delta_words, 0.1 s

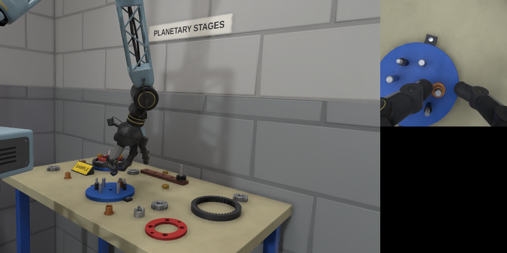R -235 266 969, -32 93 20, 42 -5 91, 29, tips 0 -27 176, 30 120 161, 0 25 178, -30 119 161. Base. Camera 348, 1 11 99, 100 -5 0

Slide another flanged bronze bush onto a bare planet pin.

R left 27 up 24 away 34 tipnear 1 ccw 7 tipright 3 open 2t500499500i500503497m500501500r500505496 B500500500
